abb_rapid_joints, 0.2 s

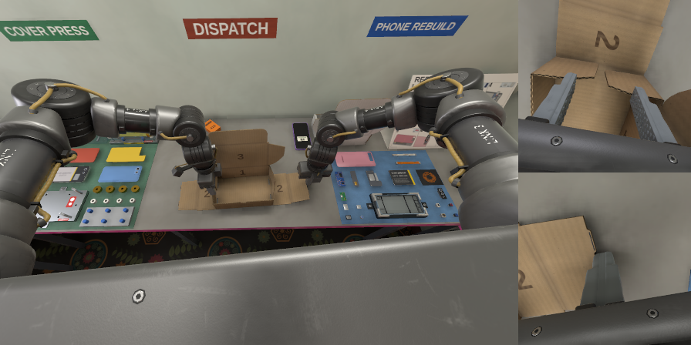R joints 78 29 -121 97 -55 -15 -21, 455 -238 30, 1 -1 -100, -3 -100 1, 0. L joints 80 16 -113 98 -66 -14 80, 459 128 79, 1 1 -100, 100 -2 1, 62. Torso joints 853. Base. Head -6 60. Camera 113 -9 732, 50 -5 -87, -10 -100 0
T_ROB_R: MoveAbsJ [78.0,28.6,-121.1,97.2,-54.8,-15.2,-21.5], vmax, fine, tool0;
T_ROB_R: g_MoveTo 0.0;
T_ROB_L: MoveAbsJ [79.9,16.1,-112.8,97.9,-66.1,-13.6,79.8], vmax, fine, tool0;
T_ROB_L: g_MoveTo 61.7;
Set_torso [853.3];
Set_base [0.0,0.0,0.0];
Set_head [-5.6,60.1];

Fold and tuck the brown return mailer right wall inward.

T_ROB_R: MoveAbsJ [81.2,26.7,-119.8,100.4,-57.8,-13.6,-16.6], vmax, fine, tool0;
T_ROB_L: MoveAbsJ [78.5,16.0,-113.3,96.3,-64.8,-13.9,78.3], vmax, fine, tool0;
T_ROB_L: g_MoveTo 63.0;
